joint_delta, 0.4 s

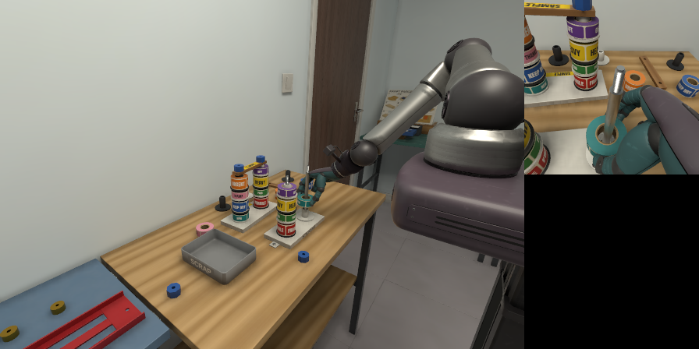R joints 80 75 44 120 -7 -22 -28, 460 -135 888, 22 44 -87, 90 -44 0, 49, tips 15 14 124, 24 78 125, 7 78 125, -10 42 56, -22 42 51. Torso joints 815. Base. Camera 61 599 1283, 59 -73 -35, -78 -63 0

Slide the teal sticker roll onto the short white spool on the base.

R495582474453456482486486t501511499i499494499m500495499r500500500l501500500
